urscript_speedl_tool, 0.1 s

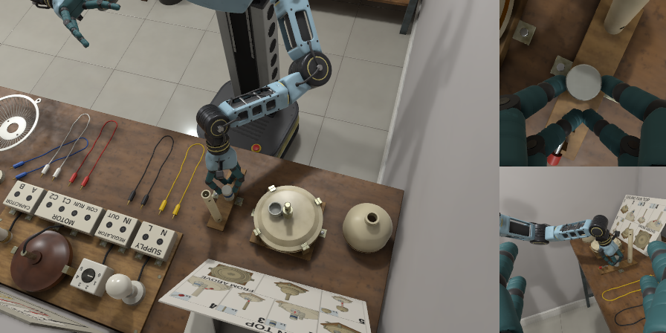R -468 694 803, 83 7 -56, -56 13 -82, 112, tips 19 -66 131, 19 66 131, -19 66 131, -19 -66 131. L -164 1004 460, 3 93 -36, -100 0 -8, 25, tips 19 21 131, 19 -20 131, -19 -6 131, -19 6 131. Base. Camera 1852, -9 89 45, 100 10 0

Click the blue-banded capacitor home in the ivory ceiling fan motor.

speedl(in_tool([0.000, 0.000, 0.000, 0.00, 0.00, 0.00]), a=5) # right
rq_move(0) # right
set_thumb([0.000, 0.000, 0.000]) # right
set_index([0.000, 0.000, 0.000]) # right
set_middle([0.000, 0.000, 0.000]) # right
set_ring([0.000, 0.000, 0.000]) # right
speedl(in_tool([0.001, 0.001, -0.004, 0.00, 0.00, 0.00]), a=5) # left
rq_move(238) # left
set_thumb([0.000, -0.059, -0.039]) # left
set_index([0.000, 0.083, -0.068]) # left
set_middle([0.000, 0.074, -0.081]) # left
set_ring([0.000, -0.073, -0.081]) # left
set_base([0.000, 0.000, 0.00])
